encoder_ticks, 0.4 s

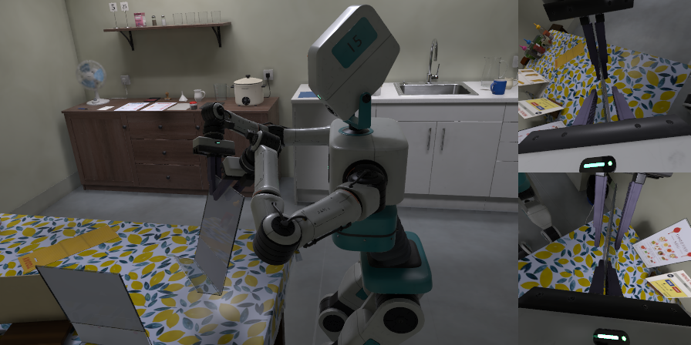R joints 84 6 -53 70 -87 95 -72, 497 87 297, -10 56 -82, 72 61 33, 5. L joints 89 55 -62 133 -104 83 21, 458 130 304, 59 -32 -74, -73 -61 -32, 36. Torso joints 306. Base. Camera 129 1184 825, 18 -91 -38, -98 -18 -6
3006,2122,1445,2842,1057,3126,1229,5,3058,2673,1348,3560,867,2991,2283,36,306,0,0,2048

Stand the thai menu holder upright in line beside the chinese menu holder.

3005,2124,1448,2844,1059,3124,1229,0,3052,2671,1344,3556,858,2986,2281,0,306,0,0,2048
